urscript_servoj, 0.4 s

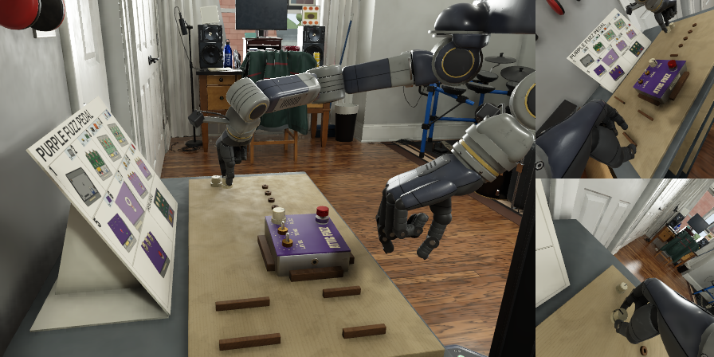R joints 25 77 -85 64 42 -105 114, 599 -267 64, 1 -2 -100, 18 -98 2, 8, tips 15 30 124, 16 62 125, 7 44 63, -10 42 57, -22 41 51. L joints 83 68 -80 128 67 -73 16, 397 226 131, 3 -1 -100, -91 42 -3, 16, tips 15 -25 124, 15 -69 126, 6 -43 74, -10 -40 66, -21 -39 59. Torso joints 480. Base. Camera 669 680 405, -17 -93 -34, -99 17 1
servoj([0.4414, 1.3483, -1.4878, 1.1104, 0.7258, -1.8406, 1.9816]) # right
rq_move(235) # right
set_thumb([0.015, 0.030, 0.124]) # right
set_index([0.016, 0.062, 0.125]) # right
set_middle([0.007, 0.044, 0.063]) # right
set_ring([-0.010, 0.042, 0.057]) # right
set_little([-0.022, 0.041, 0.051]) # right
servoj([1.4433, 1.1915, -1.4022, 2.2368, 1.1689, -1.2809, 0.2864]) # left
rq_move(212) # left
set_thumb([0.015, -0.025, 0.124]) # left
set_index([0.015, -0.069, 0.126]) # left
set_middle([0.006, -0.043, 0.074]) # left
set_ring([-0.010, -0.040, 0.066]) # left
set_little([-0.021, -0.039, 0.059]) # left
set_torso([0.480])
set_base([0.000, 0.000, 0.0000])

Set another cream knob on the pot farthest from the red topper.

servoj([0.4958, 1.4384, -1.4784, 1.3341, 0.7671, -1.8190, 1.8011]) # right
rq_move(255) # right
set_thumb([0.016, 0.043, 0.121]) # right
set_index([0.018, 0.051, 0.122]) # right
set_middle([0.007, 0.045, 0.063]) # right
set_ring([-0.011, 0.042, 0.056]) # right
set_little([-0.021, 0.041, 0.051]) # right
servoj([1.4425, 1.1936, -1.3986, 2.2374, 1.1722, -1.2827, 0.2875]) # left
set_index([0.015, -0.069, 0.125]) # left
set_middle([0.006, -0.044, 0.073]) # left
set_ring([-0.010, -0.041, 0.066]) # left
set_base([0.000, 0.000, -0.0001])
